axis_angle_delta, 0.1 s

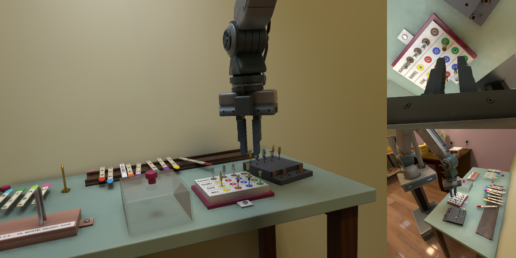R 558 156 90, 0 0 -100, -28 -96 0, 16. Camera -25 176 232, 97 16 -16, 15 -99 -8

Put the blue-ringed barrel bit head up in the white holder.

position: 5.7 -1.1 0.0; rotation: 0.00 -0.01 1.00 4.6
